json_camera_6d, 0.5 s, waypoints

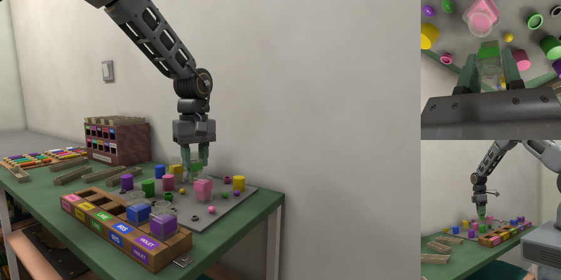R -39 53 599, 1 98 18, -92 8 -39, 33. Base. Camera 250, -1 -98 -18
{"arm": {"position": [-0.039, 0.053, 0.599], "rotation": [0.399, 0.162, -0.903, -0.917, 0.080, -0.391], "gripper": 0.033}, "base": [0.000, 0.000, 0.000]}

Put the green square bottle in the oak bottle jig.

{"arm": {"position": [-0.160, 0.061, 0.482], "rotation": [0.727, 0.119, -0.676, -0.686, 0.131, -0.716], "gripper": 0.000}, "base": [0.000, 0.000, 0.000]}
